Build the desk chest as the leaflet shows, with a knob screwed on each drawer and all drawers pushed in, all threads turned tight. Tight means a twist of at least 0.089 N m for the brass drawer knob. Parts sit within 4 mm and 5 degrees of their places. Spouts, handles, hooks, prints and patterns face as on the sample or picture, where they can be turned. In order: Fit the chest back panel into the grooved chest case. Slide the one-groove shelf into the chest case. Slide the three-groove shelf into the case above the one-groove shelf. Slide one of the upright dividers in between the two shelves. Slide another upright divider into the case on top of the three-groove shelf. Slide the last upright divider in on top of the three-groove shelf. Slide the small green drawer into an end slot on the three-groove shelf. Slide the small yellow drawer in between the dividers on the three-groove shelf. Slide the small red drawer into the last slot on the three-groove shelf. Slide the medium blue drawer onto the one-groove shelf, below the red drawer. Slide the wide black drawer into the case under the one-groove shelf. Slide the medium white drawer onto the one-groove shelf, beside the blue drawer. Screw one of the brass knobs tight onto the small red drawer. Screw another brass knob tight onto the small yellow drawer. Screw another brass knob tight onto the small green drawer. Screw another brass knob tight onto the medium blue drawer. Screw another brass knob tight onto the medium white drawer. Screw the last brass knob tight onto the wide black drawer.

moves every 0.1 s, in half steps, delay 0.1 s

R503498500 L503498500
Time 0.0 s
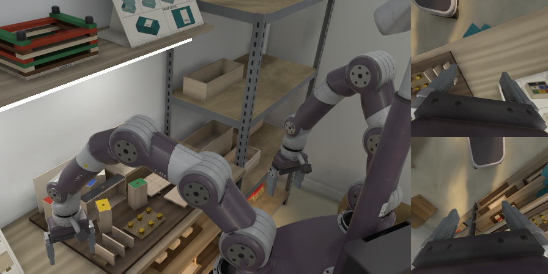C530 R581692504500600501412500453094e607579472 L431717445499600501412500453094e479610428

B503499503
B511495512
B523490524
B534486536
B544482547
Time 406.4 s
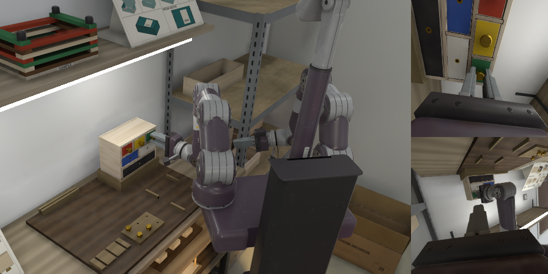C530 R547707593404526504496499400000e608626571 L465713602416499554507401510019e516645562

L501498498406500562500
L501498498406500563500
L501498498412500559500
L501498498442500537500
hold
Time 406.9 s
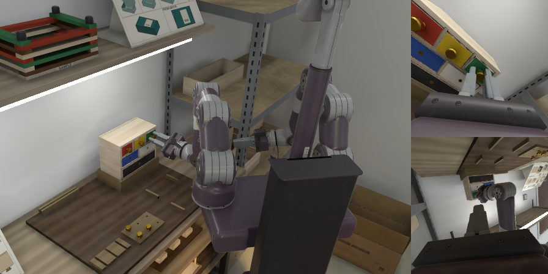C530 R547707593404526504496499400000e608626571 L465713602416499554548454575019e516645563

hold
hold
L501498498538500476511
L501498498576500451500
L499498497594500438500
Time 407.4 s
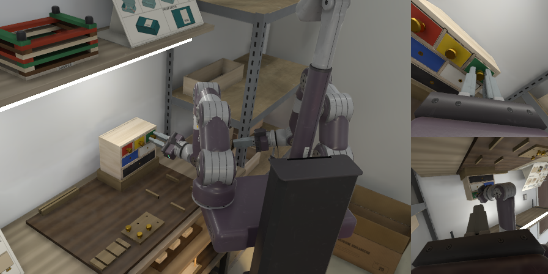C530 R547707593404526504496499400000e608626571 L466713602416499554543440568019e516644563

L499498497595500439500
L501498498595498439500
L501498498595500439500
L501498498594500438500
L501498498594500438500
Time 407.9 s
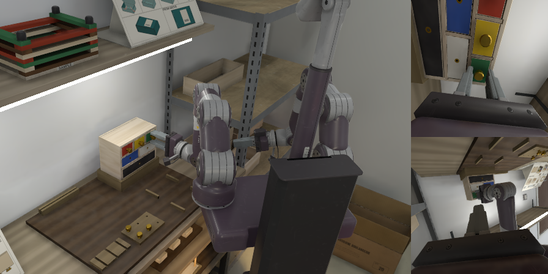C530 R547707593404526504496499400000e608626571 L465713602416499554497400493030e516645562

L501498498595500439500
L501500498595500439500
Re501500498 L501498498594500438500e500500500
L501498498594500438500
L501498498595500439500
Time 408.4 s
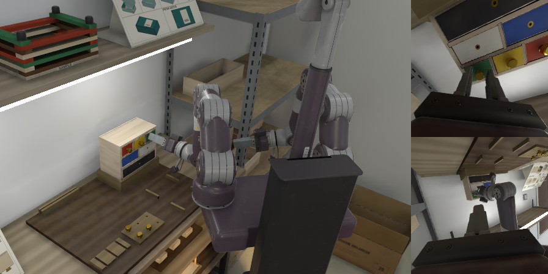C530 R547707593404526504496500400000e608626571 L466713602415499553453454425030e516645560

L501498498595500439500
L501498498595500439500
L501498498595500439500
L501498498594502438500
L499498497594502438500
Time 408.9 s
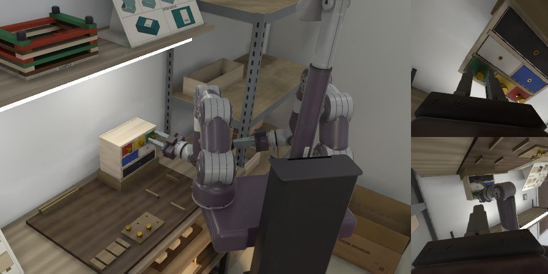C530 R547707593404526504496499400000e608627571 L466713602415499553454551428030e517645559

L499498497595500439500
L501498498595498441500
L501498498595500439500
L501498498594500438500
L501498498595500439500
